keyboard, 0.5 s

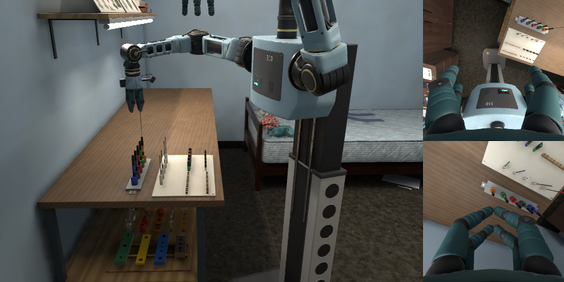R -311 365 1369, 0 100 0, 44 0 -90, 0, tips 19 -8 131, 19 8 132, -19 6 131, -19 -7 131. L -39 -6 1007, 0 100 0, -32 0 95, 112, tips 19 66 131, 19 -66 131, -19 -66 131, -19 66 131. Base. Camera 614, 0 35 94, 100 0 0

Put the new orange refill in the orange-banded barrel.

R> f8
